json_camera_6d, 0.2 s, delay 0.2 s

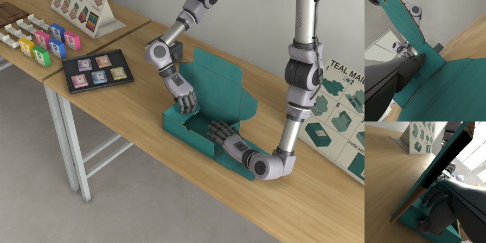R 9 -59 1604, 4 77 64, 76 39 -52, 43, tips 15 18 124, 23 76 125, 5 75 125, -13 72 122, -33 72 109. L 152 103 1530, -43 30 85, 40 91 -12, 30, tips 56 -104 74, 30 -145 95, 5 -154 102, -20 -145 98, -44 -122 85. Base. Camera 1915, 0 -74 -67
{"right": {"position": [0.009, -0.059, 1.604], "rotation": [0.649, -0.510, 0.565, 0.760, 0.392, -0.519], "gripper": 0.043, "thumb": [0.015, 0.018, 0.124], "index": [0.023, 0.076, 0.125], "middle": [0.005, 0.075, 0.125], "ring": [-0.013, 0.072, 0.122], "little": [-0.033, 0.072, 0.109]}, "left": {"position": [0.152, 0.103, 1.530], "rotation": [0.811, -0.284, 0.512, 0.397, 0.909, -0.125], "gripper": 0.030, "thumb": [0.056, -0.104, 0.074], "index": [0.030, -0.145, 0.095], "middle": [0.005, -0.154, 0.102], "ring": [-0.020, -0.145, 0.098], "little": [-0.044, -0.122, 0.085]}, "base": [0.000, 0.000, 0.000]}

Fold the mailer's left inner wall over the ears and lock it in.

{"right": {"position": [0.010, -0.058, 1.612], "rotation": [0.648, -0.514, 0.563, 0.761, 0.391, -0.518], "gripper": 0.024, "thumb": [0.016, 0.030, 0.123], "index": [0.023, 0.072, 0.124], "middle": [0.005, 0.072, 0.124], "ring": [-0.013, 0.071, 0.122], "little": [-0.033, 0.072, 0.109]}, "left": {"position": [0.158, 0.111, 1.545], "rotation": [0.816, -0.278, 0.508, 0.410, 0.896, -0.169], "gripper": 0.014, "thumb": [0.050, -0.106, 0.074], "index": [0.027, -0.128, 0.111], "middle": [0.005, -0.153, 0.101], "ring": [-0.020, -0.144, 0.098], "little": [-0.042, -0.115, 0.093]}, "base": [0.000, 0.000, 0.000]}
